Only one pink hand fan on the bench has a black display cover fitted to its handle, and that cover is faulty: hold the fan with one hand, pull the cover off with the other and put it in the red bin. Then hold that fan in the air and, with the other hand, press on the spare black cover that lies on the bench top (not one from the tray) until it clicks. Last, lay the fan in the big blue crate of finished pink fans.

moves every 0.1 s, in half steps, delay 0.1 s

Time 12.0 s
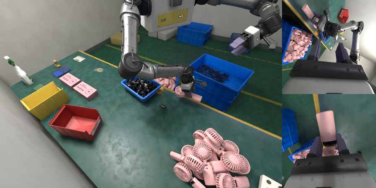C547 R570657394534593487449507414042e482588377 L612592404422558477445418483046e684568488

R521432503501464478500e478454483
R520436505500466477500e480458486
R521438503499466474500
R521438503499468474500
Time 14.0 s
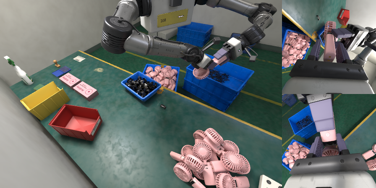C547 R586604396580554524529500404042e476547368 L593602398422558477445418483046e679576474

hold
hold
hold
L500498500499500502460
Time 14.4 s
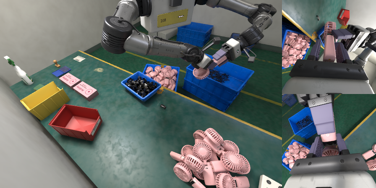C547 R586604396580554524529500404042e476547368 L592603398422558477445418483046e678576473

R500498500 L500498500499500502460
L500500500500500500460
hold
hold
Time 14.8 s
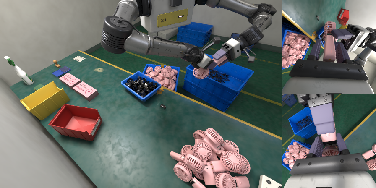C547 R586604396580554524529500404042e476547368 L592603398421557477445418483043e678576474

L500500500500500500462
hold
hold
hold
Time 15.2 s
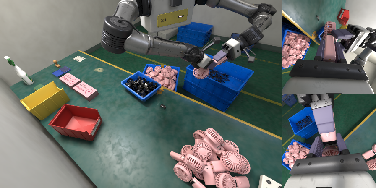C547 R586604396580554524529500404042e476547368 L592603398421557477445418484025e678576474

R497494498499500502500
R495488497
R497484498499500502500
R500482500499500502500
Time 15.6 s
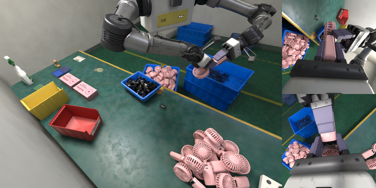C547 R586603396580556524529500404042e476545368 L592602398421556477446417484025e678577474

R504480500
R510480503
R514478504501500498500
R513476505
